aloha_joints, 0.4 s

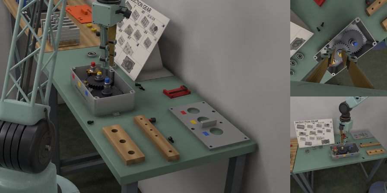R joints 40 24 108 1 47 -82, 559 -434 145, 0 1 -100, -67 74 0, 26. Torso joints 26. Base. Camera -1006 161 869, 80 -39 -46, -41 -91 5
[0.691, 0.423, 1.891, 0.010, 0.828, -1.429, 0.15, 0.026, 0.000, 0.000, 0.000]

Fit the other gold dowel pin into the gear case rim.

[0.708, 0.447, 1.848, 0.007, 0.845, -1.743, 0.15, 0.026, 0.000, 0.000, 0.000]
